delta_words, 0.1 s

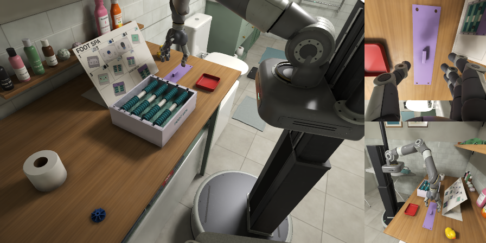R 0 623 1147, -3 100 2, -88 -4 48, 78, tips 0 -50 182, 30 65 183, 0 51 184, -30 64 183. Base. Camera 731, 4 69 72, 100 -6 0

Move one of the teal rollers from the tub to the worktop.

R open 75t500458494i500559475m500539494r500560475 B500500500
